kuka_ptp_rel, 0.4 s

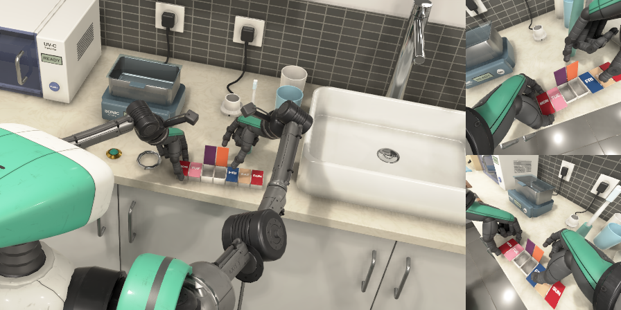R joints 79 22 -30 37 73 -79 -20, 693 -213 70, -22 38 -90, 88 47 -2, 44, tips 15 7 125, 15 87 126, 6 44 74, -10 40 66, -22 39 59. L joints 83 0 -70 52 53 -64 61, 660 -107 23, -13 -36 -92, -99 -5 16, 32, tips 15 -13 124, 15 -76 125, 6 -44 67, -10 -40 59, -21 -40 53. Torso joints 214. Camera -508 -356 1116, 75 9 -66, 19 -98 9

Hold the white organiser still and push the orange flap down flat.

R: PTP_REL {A1 -5.00, A2 3.52, A3 1.04, A4 9.92, A5 0.64, A6 -1.15, A7 4.11}
R: GRIP(43.3)
L: PTP_REL {A1 0.02, A2 -0.03, A3 -0.04, A4 0.10, A5 -0.07, A6 -0.07, A7 0.12}
L: GRIP(17.0)
L: SET_middle({middle_x 0.0, middle_y 0.0, middle_z -2.3})
L: SET_ring({ring_x 0.1, ring_y -0.8, ring_z -1.1})
L: SET_little({little_x -0.3, little_y -0.6, little_z -1.1})
